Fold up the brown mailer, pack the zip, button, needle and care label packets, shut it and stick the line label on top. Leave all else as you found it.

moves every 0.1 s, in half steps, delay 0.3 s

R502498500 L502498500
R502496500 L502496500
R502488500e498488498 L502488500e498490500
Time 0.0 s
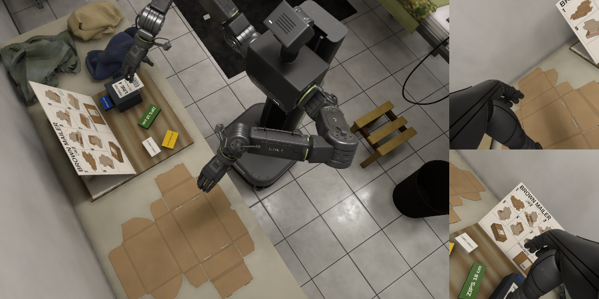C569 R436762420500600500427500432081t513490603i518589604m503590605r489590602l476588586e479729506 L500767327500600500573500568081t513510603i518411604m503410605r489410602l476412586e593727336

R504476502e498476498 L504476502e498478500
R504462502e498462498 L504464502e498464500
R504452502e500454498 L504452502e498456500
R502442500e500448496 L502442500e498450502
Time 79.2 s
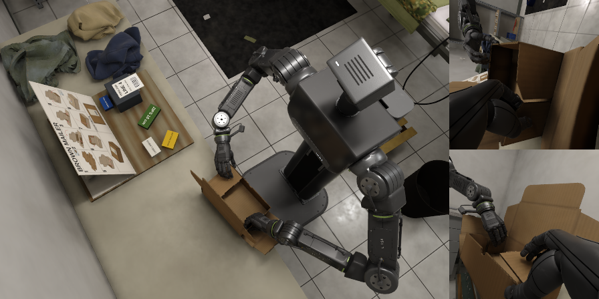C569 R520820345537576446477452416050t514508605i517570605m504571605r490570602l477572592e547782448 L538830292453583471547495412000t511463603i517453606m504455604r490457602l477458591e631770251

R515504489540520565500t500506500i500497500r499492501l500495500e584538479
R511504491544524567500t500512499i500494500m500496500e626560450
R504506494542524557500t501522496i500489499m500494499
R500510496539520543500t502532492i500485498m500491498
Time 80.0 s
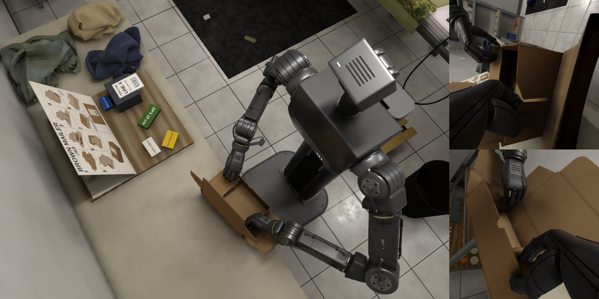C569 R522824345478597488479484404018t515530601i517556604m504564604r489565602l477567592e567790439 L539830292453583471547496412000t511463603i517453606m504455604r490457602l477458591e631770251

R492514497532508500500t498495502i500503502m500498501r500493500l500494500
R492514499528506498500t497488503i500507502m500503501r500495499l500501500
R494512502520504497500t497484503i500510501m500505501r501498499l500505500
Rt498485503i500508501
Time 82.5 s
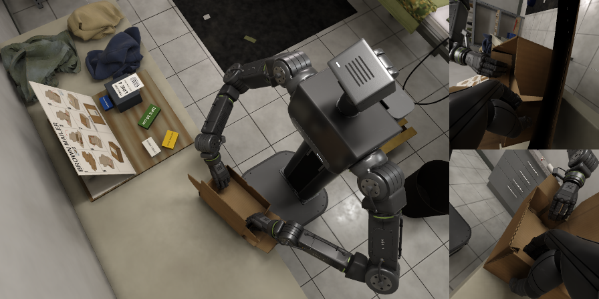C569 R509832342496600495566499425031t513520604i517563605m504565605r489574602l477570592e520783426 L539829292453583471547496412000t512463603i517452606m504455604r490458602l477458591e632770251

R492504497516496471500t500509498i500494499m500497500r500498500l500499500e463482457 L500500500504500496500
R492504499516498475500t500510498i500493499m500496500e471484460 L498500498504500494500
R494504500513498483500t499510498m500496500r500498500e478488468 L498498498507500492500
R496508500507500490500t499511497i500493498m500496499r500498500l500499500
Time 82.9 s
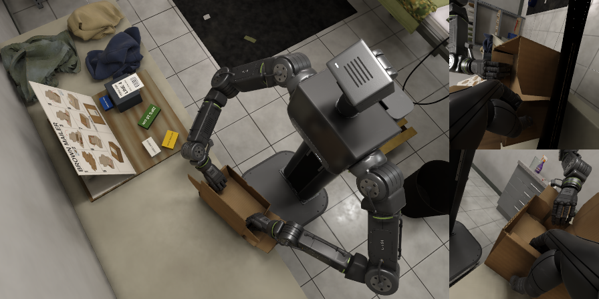C569 R507834342516599503572491431025t514523603i518561605m504562605r489573602l477569592e512779419 L539829292454584472547497412000t513463603i517452606m504455605r490458602l477458591e631770250

R500510500t499512497i500492498m500496499r500498500e491494489
R502514500t499512496i499492498m500496499r500498500e492494493
R502518500t499513496r500497500l500499500e492494493
Rt500515495i499494499m500497500e492496493
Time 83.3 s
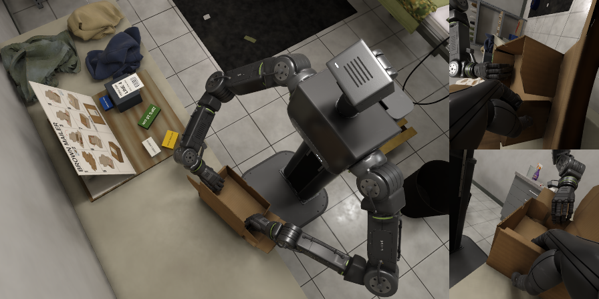C569 R506834342526596510571488431017t514527603i518556604m504558604r489570602l477568592e508777415 L538829292457587475547498412000t513463603i518452606m504455605r490458601l477458591e630769249

R502514500t500516494i500493498m500497499r500497500l500499500
R502506500t500517494i500492498r500497500l500499500e492494495
R502500502t500518493i500491497r500497499l500499500e492492499
Rt501519493m500497499r500496499l500498500e494494498
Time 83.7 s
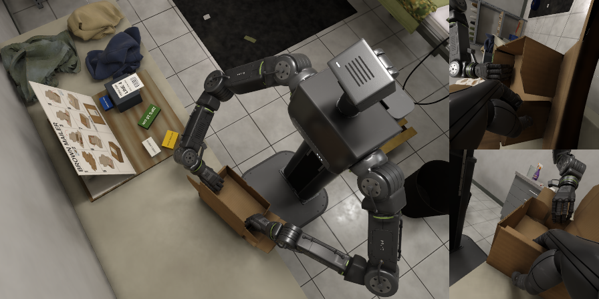C569 R506835342525596509572488431014t515528603i517554604m504555604r489567602l477567592e507775415 L539829292457587475547498412000t513463603i518453606m504455605r490458601l477458591e630769249

R504500500t501521492i499490497m500496499 Lt504468479
Rt501522491i499489497m500495499r500497500
Rt501523490i499488496m500494498r500497500l501498500
Rt502524489i500487496
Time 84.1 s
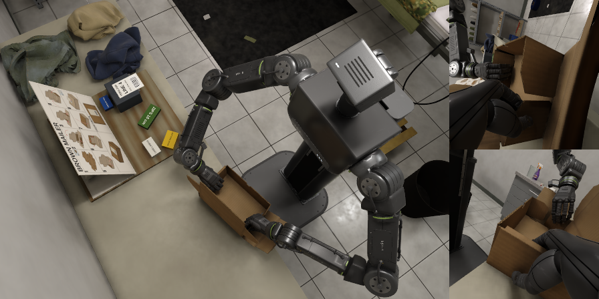C569 R506834342525596510572488431013t515529603i518554604m504555604r490563601l476566592e505774415 L538829292457587475547498412000t513463603i518452606m504455605r490458601l477458591e630769249

Rt502525488i500487495r500497500l501498500
Rt502526487r500497500l500498500
Rt503527486i500487495m500495498r500497500
Rt503528486i500486495r500497500l500498500
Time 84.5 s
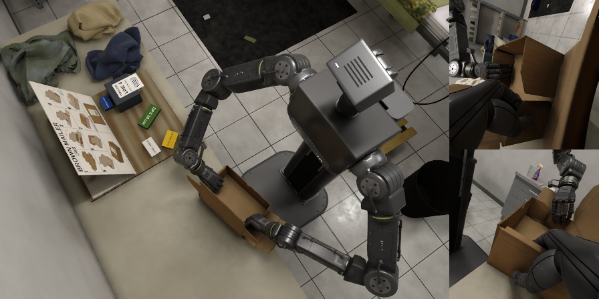C569 R506834342525596510572488431012t514529603i517552605m504554604r490560601l477563592e505774415 L538829292457587475547498412000t513463603i518452606m504455605r490458601l477458591e630769249

Rt503529485i499486494m500494498r500497500l500498500
Rt503529484i499485494r500497500
Rt503530483r500497499l501498500
Rt504531483r500497499l501498500
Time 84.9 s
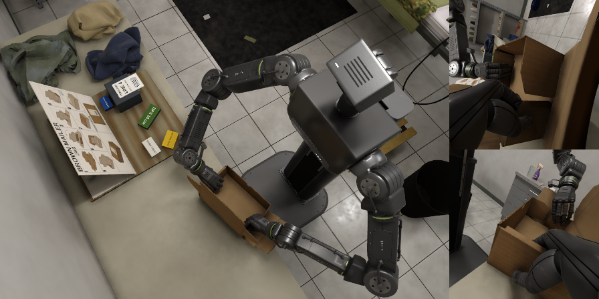C569 R506834342525596510572489431010t514529603i518552604m504553604r490557601l476561592e505774415 L538829292457587475547498412000t513463603i518452606m504455605r490458601l477458591e630769249

Rt503531482r500497500l501498500
Rl500498500
Rl500498500
Rr500497500 Lt503468479m500510495
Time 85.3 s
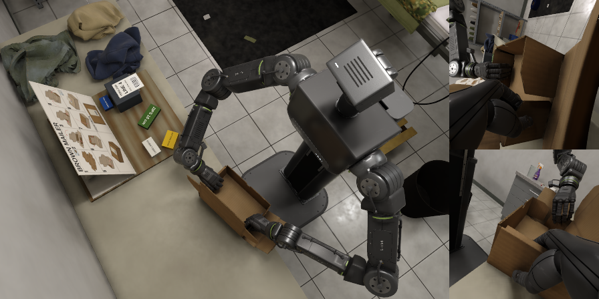C569 R506834342525596510572489431009t515530603i518551604m504552604r490553601l477559592e505773415 L538829292457587475547498412000t513463603i518452606m504455605r490458601l477458591e630769249

R504502498500502504500t502523489i499490496m500498499r500498500l500498500
R504502498495502516500t501517493i499494498m500500499r500499500e497490518
R506502498492504528500t500512495i499497498m500501500
R508502499490504533500t500508497i499498499m500502500l501499500
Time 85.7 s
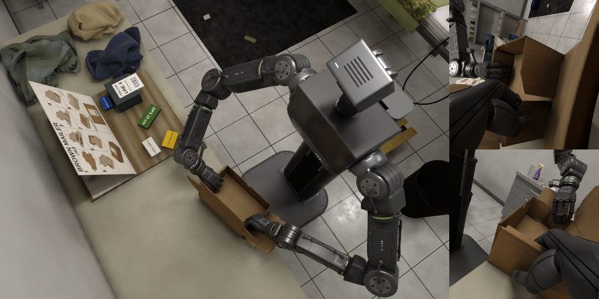C569 R506834342523597510572490432007t515531603i518550604m504551604r489551601l476557592e505773416 L538829292457587475547498412000t513463603i517452606m503455605r490458601l477458591e630769249

R508500499490502527500t499505499i500499500m500501501
Rt499503499i500499500
Rt499502500i500500501m500501501
Rr500499500
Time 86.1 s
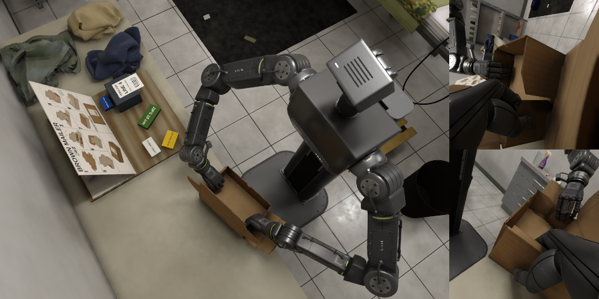C569 R506835342506600505572499431009t515531602i517552604m504553604r489552602l477555592e505771421 L538829292457587475547498412000t513463603i517452606m502456604r490459601l477458591e630769249

Ri500499500m500499500
R502500500m500499500
Rt500513495i500493498m500496499r500498500l500499500
Rt502525488i499487495m500494497r500497499
R502498500t503532482i499483493m500492497r501495498l500498500
R502494500m500493497 Lt502468480i499524488
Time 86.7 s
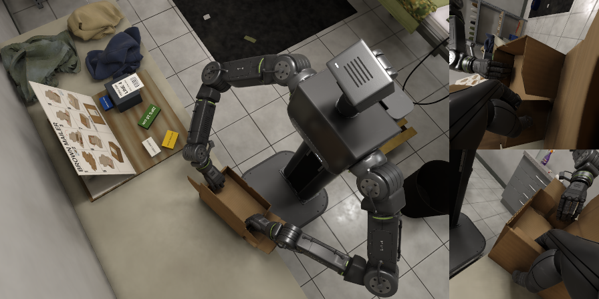C569 R506835341504600504572500431010t514530603i517551605m504553605r489552602l477555592e505771422 L538829292457587475547498412000t513463603i517452606m502456604r490459601l477458591e630769249

R502488500t504530483i500483493m500493498l500498500
R502486498m501493497l500498500
R502488498i501483492m501492497
R502490498l500498500
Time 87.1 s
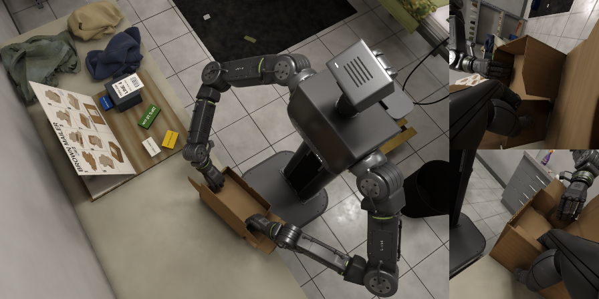C569 R506834342504600504572500431004t514534602i516549604m503550604r490550602l477553592e505771422 L538829292457587475547498412000t513463603i517452606m502456604r490459601l477458591e630769249

Lt501468479r500500501
hold
Rl500498499
Li500525487r500503498
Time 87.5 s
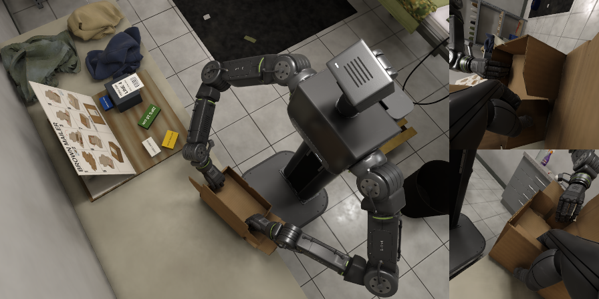C569 R506833341504600504572500431003t515534603i520549604m504550604r490550602l477551592e505770422 L538829292457587475547498412000t513462603i516452606m502456604r490460601l477458591e630769249

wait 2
R500508498503500486500t501527484i496485493m500493497r500497499l501499500
R500518496508500472500t500524487i496486494m500495497
R500526494510498465500t500521489i496488495m500495498r500498500l501500500e493512447
R501524492510498467500t500519491i497489495m500496498e490506445 Lt500468479m502509494r501502500
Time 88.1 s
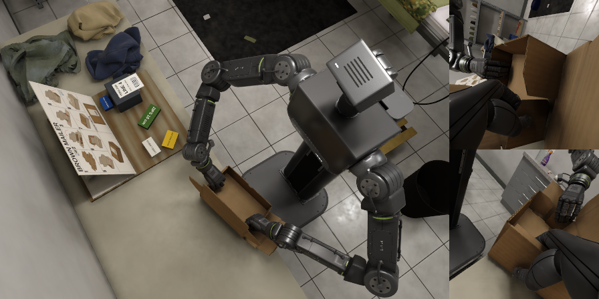C569 R506832341504600504572500431003t516533603i521549604m504550604r490550601l477550591e505771422 L538829292457587475547498412000t513462603i516452606m502456604r490460601l477458591e630769249

R500520494507500478500t500518492i499490496m500497499r500499500e489500459
R500524496i500492497r500499500l499500500e492500473
R500526498505502492500t500519492i500493498m500499500r500499500l499501500e495500482 Lm499508496
R500526500t500519492i500494498e497502484
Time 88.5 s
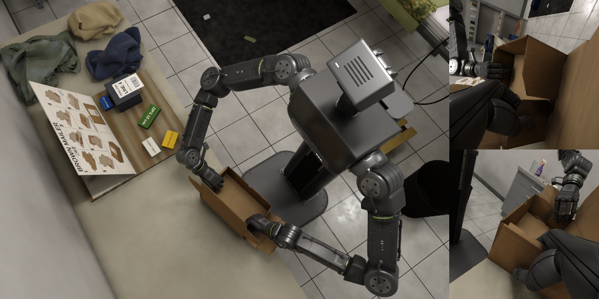C569 R506835341522597509573490432004t515531603i517548604m504548603r490549601l478550591e503771415 L539829292457587475547498412000t512463603i517452606m504456605r490460601l477458591e630769249

R500528500e499506482
Rt499518492r500499500 Lm500509495r500503498
R502530500t499518493
hold
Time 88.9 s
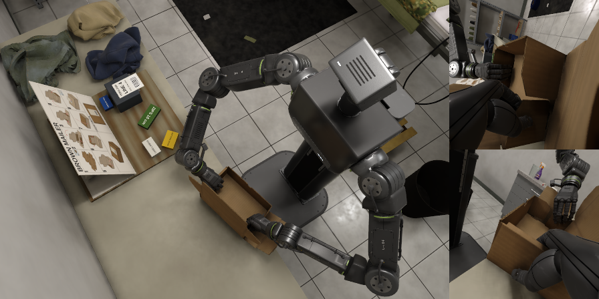C569 R506835340522597508573489433005t516531603i518548604m504548604r490548602l477551591e502769414 L539829292457586475547498412000t512463603i517452606m504456605r490460602l477458591e630769249

Ri499495498r500499500
hold
hold
Rr500498499
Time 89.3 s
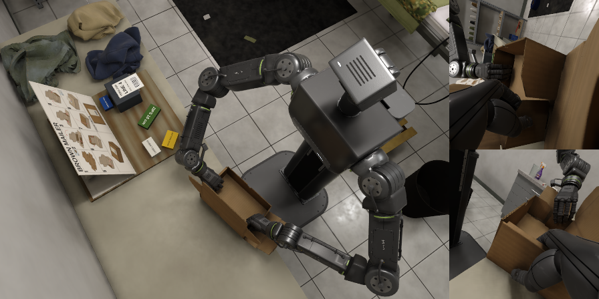C569 R506836340521597507573489433005t517530604i518547604m504548604r490548602l476551591e502770414 L539829292457586475547498412000t512463603i517452606m503456605r490460601l477458591e630769249

R500524502
R502520502
R502510502r500499500
R502502502t499518493
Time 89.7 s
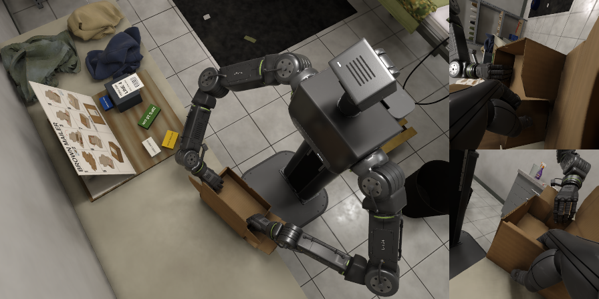C569 R506836340521597507573489433005t516530604i517547604m504548603r490547601l476551591e502770414 L539829292457586475547498412000t512463603i517452606m503456605r490460601l477458591e630769249

hold
Lt499468479m501509495r500502499
R500504502r500498499
hold
hold
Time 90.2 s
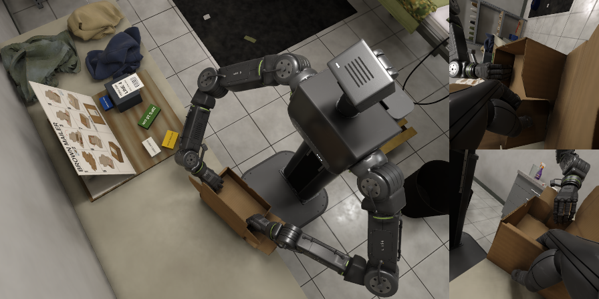C569 R506835340523597509573489433005t516530604i517547604m504548604r490547602l477551591e501769414 L538829291457587475547498412000t512463603i517452606m503456604r490460601l477458591e630769249

hold
Le507514512
Le518532529
Le527546544
Le531552554
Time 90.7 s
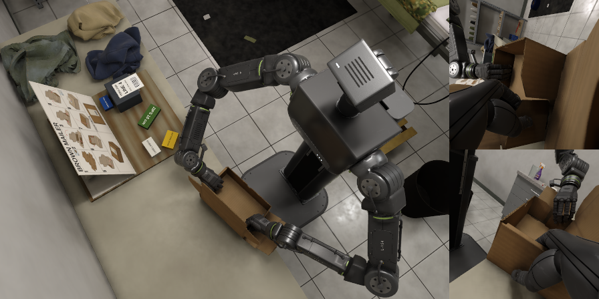C569 R506835340523597509573489432005t515530604i517547604m504548604r490547602l477551591e501769414 L539829291457587475547498412000t512463603i517452606m504456605r489460601l477458591e630769250

Le530554564
Le527556572
L500502502e522550568
Le511532545
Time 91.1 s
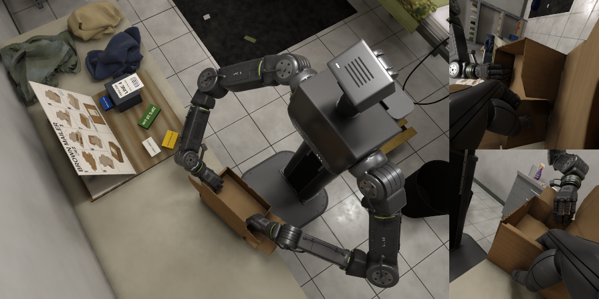C569 R506835340523597509573489432005t515530604i517547604m504548604r490547602l477551591e501769414 L538829292457587475547498412000t512463603i517452606m504456604r489460601l477458591e635778258

hold
Rt501518493
hold
hold
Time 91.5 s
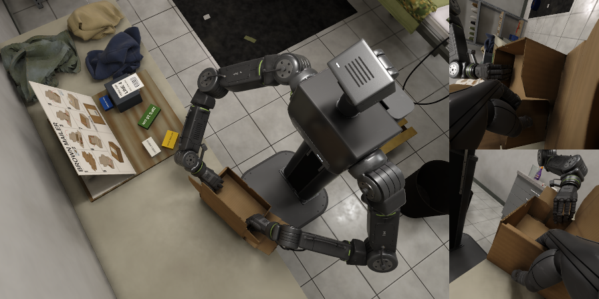C569 R506835340523597509573489432005t515530604i517547604m504548604r490547602l477551591e501769414 L538829292457587475547498412000t512463603i517452606m504456604r489460601l477458591e638784267

R502506500t501517493i500496498m500501500
R502504500t501512496i500497499r500499500
R502502500t500504499i500499500m499500500
R502500498t500499500i500501500m500501500r500501500l500501500 L502500502t500475486i500519491m500507496r501501500
R502498498t500499500i500502500r500502500l500502500 Lt498491496i500507498m500502499r500501500
R504492500t500502499i500501500m501500500r500501500l500501500 Lt500501500i500499500m500499500r500499500l500499500
R504470502498504500500t500502499i500501500m500501500r500501500l500501500 Lt500501500l500498500
R506442504496504506500t500500499i500503500m500503500r500503500l500503500 Ll500499500
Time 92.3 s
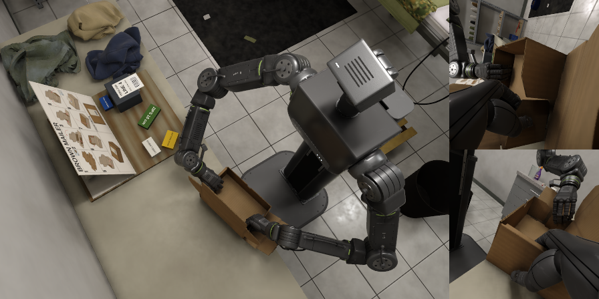C569 R507835340524597510572489432009t515527604i517548604m503549604r490547602l477552591e501769414 L538829291457587475547498412000t512463603i516451606m503456605r490460602l477458591e638784267

R508414507491504515500t499492500i500509501m500509501r500511500l500509500 L502498502t499500500i500500499m500499500r500499500l500499500
R512404507486504523500t498495500i500505501m500504501r500507500l500504500 L504494502t499502500i500498500m500497500r500497500l500497500
R514422497484506527500t498492500i500509501m500508501r500509500l500507500 L512480507t500510500i500492499m500490500r500491500l500490500
R517448481486508529500t498498500i500503500m500503500r500503500l500502500 L521464513t500507500i501498499m500496500r500492500l500494500
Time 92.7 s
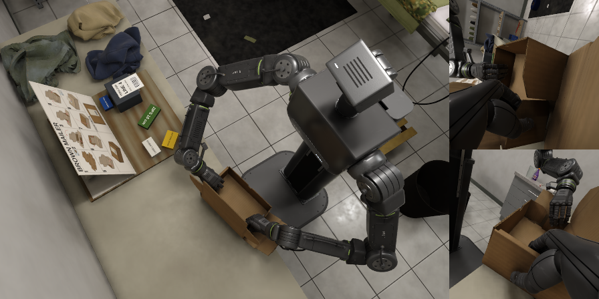C569 R507828340523597508571489431011t515526604i518550604m504551604r490550602l477554591e500766419 L538829292457587475547498412001t513465604i516450606m503454605r489459601l477456591e639784267

R525474448488510529500t499494500i500507500m500508500r500507500l500507500 L529442516502498500500t500510500i501495499m500493500r500490500l500492500
R533494418490510527500t499498500i500503500m499503500r500503500l500502500e491512451 L533426512506496498500t500504501i501500500m500498501r500493501l500494500
R534538416497508514500t500495500i500506500m499506500r500506500l500505500 L532418502521484491500t500508500i500494500m500492500r500490501l500491500
R525580431502504500500t500497500i500503500m500502500r500503500l500502500 L527418490539470485500t500503500i500498500m500497500r500495501l500494500
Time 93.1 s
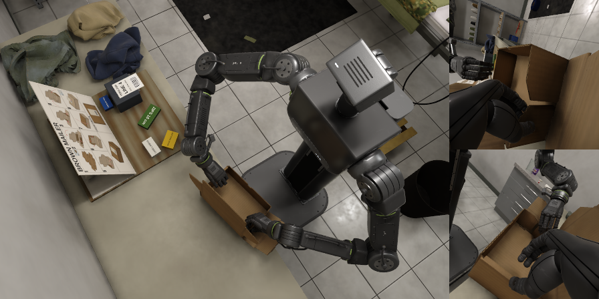C569 R509816338505600499570496429027t513519604i518558605m504559605r489559602l477561591e499761424 L541825293457587475547498412013t512472604i517445605m503448605r489451601l477449591e641782266

R515604459506502494500t500496500i500504500m500504500r500504500l500504500 L525422480558456476500t500507500i500494500m500494500r500493500l500492500e521478485
R505606480508500497500r500502500 L528428472568448472500t500502500i500499500m500498500r500498500l500497500e529476488
R498586498508500503500 L536440468562452476500t500506500i500495500m500494500r500494500l500494500e541468489
R493564510508500507500 L549454463549464481500t501502500i500498500m500498500r500498500l500498500e557452488
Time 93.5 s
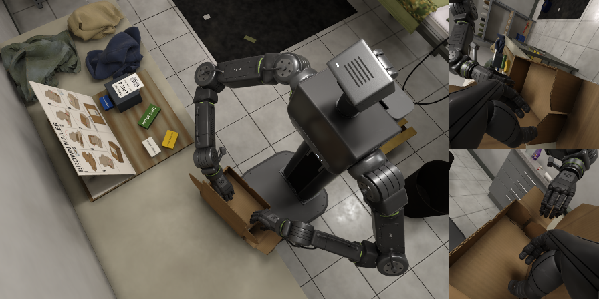C569 R513824324498600498567500426036t513515604i518564605m503564605r489565602l476566591e500768412 L546811293465592484558508419025t512479604i517442605m503442605r489442602l477441591e645777262

R493534510 L575470451533478492500t501506500i500495500m500495500r500494500l500494500e588424496
R495522510504500506500m500500501 L602484441520488499500t500503500i500498500m500498500r500498500l500498500e613412517
L615494433510494507500t500506500i500495500m500495500r500495500l500496500e619424550
L611502431505496508500l500497500e603458579
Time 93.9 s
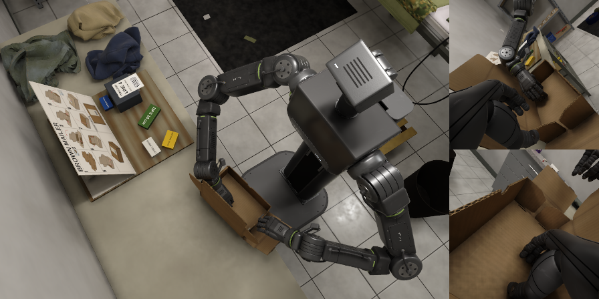C569 R513837323498600502567503426040t513513604i518566605m503566604r489566602l476568591e502772408 L554800288479597511578523443034t512483604i517438605m503437605r489437602l477435592e655769261

Ri500500502 L586528436505496510500e569494583
L560560444507496512500e534520568
L533596454507496512500
Rm500499501 L516612463507498512500
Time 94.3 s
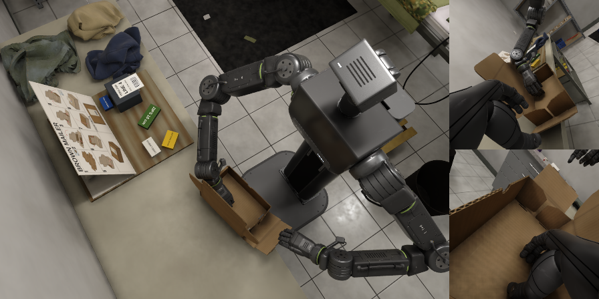C569 R513837323497600501567503426040t513513604i518566604m503566604r489566602l476568591e502772408 L574799276474595517580531448044t513489604i517433605m503433605r489432602l477431592e674760272

L505584478
L501542490
hold
hold
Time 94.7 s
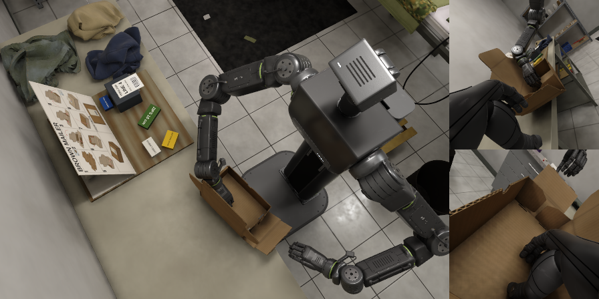C569 R513836323497600501567503426040t513513604i518565605m503566605r489566602l476568591e502772408 L580815269466591522577540451045t513490604i517432605m503432605r489432602l477430592e673768280

L498500502
Rm501499501
hold
L494500502
L492500501
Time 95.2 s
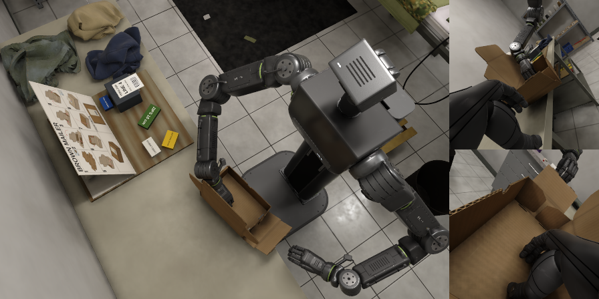C569 R513836323497600501567503426040t513513604i518565605m503566605r489566602l476568591e502772408 L580818268466591522577541451045t513490604i517432605m503432605r489432602l477430592e672769280

Ri499501501
hold
hold
L481522513502500502500i500499500m500499500r500499500l500499500
L466542526504502504500t500501500i500498500m500498500r500498500l500498500
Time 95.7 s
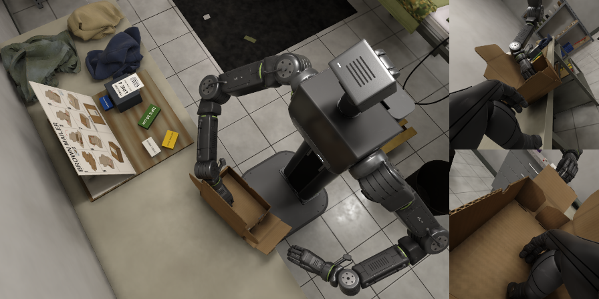C569 R513836323497600501567503426040t513513604i518565606m504566606r489566602l476568591e502772408 L579819268466591522577541451045t513490604i517432605m503432605r489432602l477430592e672769280

L457540537504502506500
L459518543505504508500t500502500i500498500m500498500r500498500l500498500
Rm499500500 L463484548507504511500r500498500
L467460552507504512500t500502500i500498500m500498500r500498500l500498500
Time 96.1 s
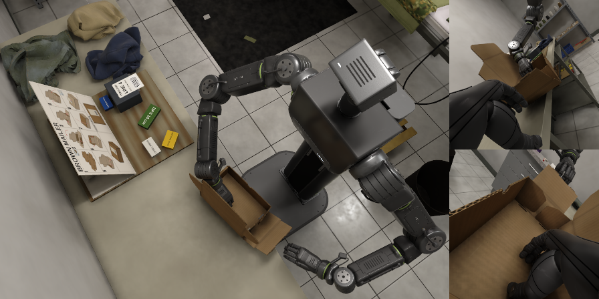C569 R513836323497600501567503426040t513513604i518565606m504565606r489566602l476568591e502772409 L575824272464590524576543451047t513490604i517431605m503431605r489431602l477428592e669774281

Ri499501500 L463450550505506510500
L457452547506508506500t500502500i500498500m500498500r500498500
Ri500501500 L447460547504512504500l500499500
Rm501500500 L445468548504512502500t500502500i500498500m500498500r500498500
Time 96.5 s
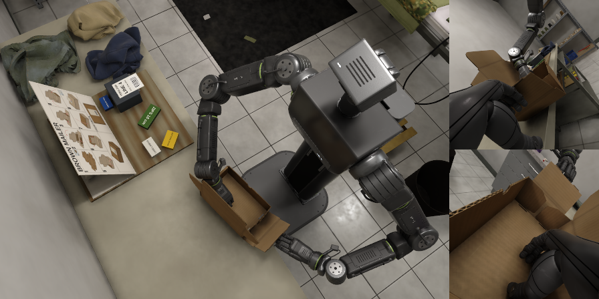C569 R513836323497600501567503426040t513513604i517566606m503566605r489566602l476568591e502772409 L569819281459587528571550451050t512492604i517429605m503429605r489429602l477426592e667776283

L449476547502512502500
L457480543500512498500t500502500l501500500
L461488544494508496500m500498500
Rm500499501 L461494544490506495500
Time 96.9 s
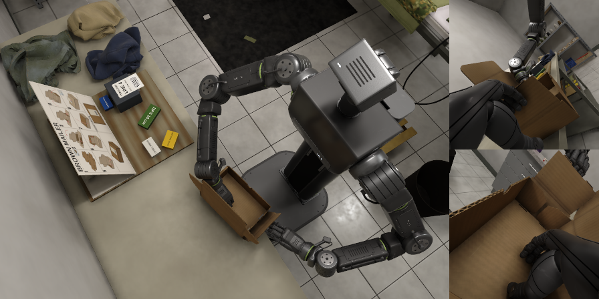C569 R513837323497600501567503426040t513513604i517566605m503566605r489566602l476568591e502772408 L560813289459585533567552447054t512494604i517427605m503428605r489427602l476425592e662779279

Ri500500501 L455502547482502495500m501498500l500499500
L453510549474500494500t500499500m501500500
L455524547468500492500m500501500
L461534540464500492500i501500500m500502500r500501500l500502500
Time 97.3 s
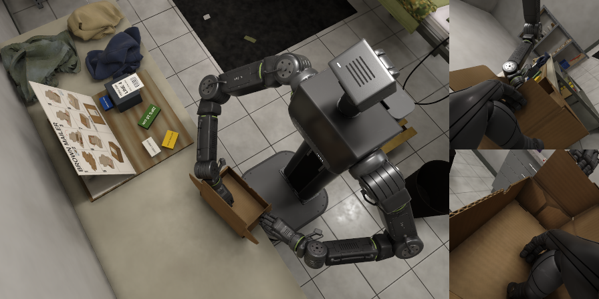C569 R513837323497600501567503426040t513513604i518566605m504566605r489566602l476568591e502772408 L553811297463588529566547441056t512495604i517427605m503426605r489426602l477425592e655782276

Ri500501501 L470542528461500489500l500501500
Ri500501502 L481544519461498489500t500498500i501500500m500502500r500502500l500502500
L489542511463498490500
R495522508 L496536506469498490500t500496500i500502500m500503500r500502500l500503500
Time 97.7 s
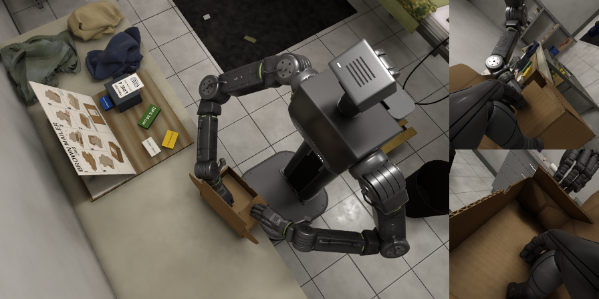C569 R513837323497600501567503426040t513513604i518566605m504566605r489566602l476568591e502772408 L547817304468594510568530433053t512494604i518429605m504427605r489427602l477426592e647787278

L498530500477498488500t500495500i500503500m500501500r500503500
L500526498485500489500t501488500i499507500m500503500r500504500l500504500
L500524496491500489500t501479497i499512499m500506499
L500524496493500489500r500506500l500505500
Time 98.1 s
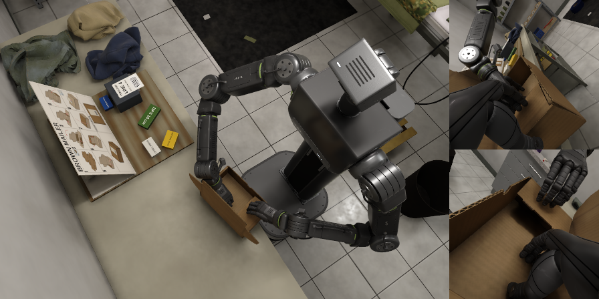C569 R513836323498600501567502426040t513513604i518566606m504566606r489566602l476568591e502772409 L546824305474596491570512430048t513491604i518430605m504430605r489429602l477428592e644791282

Ri500499500 L498524498499500490500t501488498i500510499m500505499l500504500
L496524500505500488500t501489498i500510499m500504500r500508500l500507500
Rm499500500 L494524502513500487500t502492499i500508499l500506500
L494524504519502485500t502490498i500505499
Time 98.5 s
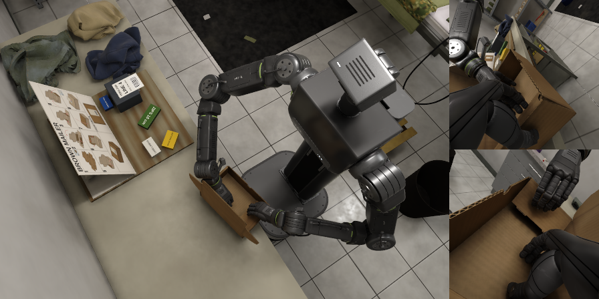C569 R513836323497600501567503426040t513513604i518566606m504565606r489566602l476568591e502772409 L546827304480597486571504429032t512481603i517436605m504435604r489435602l477433592e642792283

L494520502519502487500t502486497i500504500m500502500
Rm500501501 L494518500519502487500t503482495i500504499m500502499
L496514498515500489500t503481495
Rm500502501 L496512496515500489500t503478493i500508498m500505499r500504500l500503500
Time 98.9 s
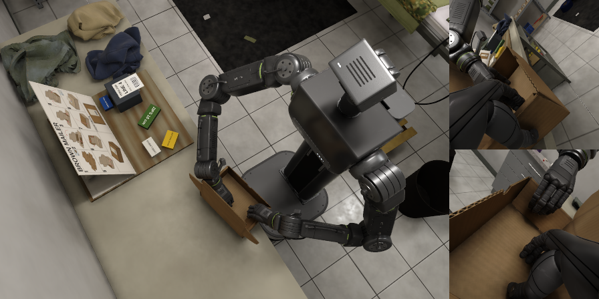C569 R513836323497600501567503426039t513513604i518565605m503564605r489566602l476568591e502772408 L546831304488599495570505429028t512481604i517442604m504438604r489440602l477439592e639792281

L496510496513500491500t503478494
L496510496515502489500t503479494i500508499m500505500l500503500
Rm500503501 L496510494517502489500t502479493i500509498r501504499
L497512492521502487500t503479492i500511497r501505498
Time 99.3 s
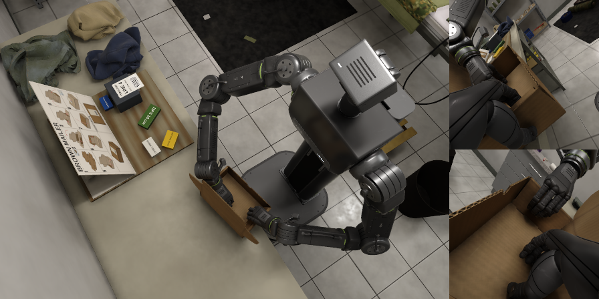C569 R513836323497600501567503426039t513513604i518565605m503564605r489566602l476568591e502772408 L547832303495600503571506430021t513476603i517444604m504442603r489443603l477441592e637792279

Ri500500501 L497514490525502484500t502478492i500512497m500504499e477496482
Rm500503501 L497514490527502482500t502478492i499513497m500505499e474492470
L497516490523502485500t502477491i499513496m500506498r500504499e478490468
Rm500502500 L497516490519500489500t502476490i499514495r500503499e484490475
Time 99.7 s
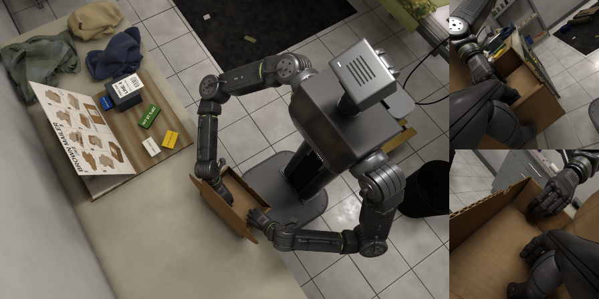C569 R513836323497600501567503425040t513513604i517566605m503565605r489566602l476568591e502772408 L547832302502599515570509429020t514475603i518443605m504442604r490443602l477443592e633791277

L499520492511500493500t502475489i499515495l500502500e489492483
Ri501498500m501502500 L498524494e493494488
L498528494t502474489i499516495e496498494
L498530496
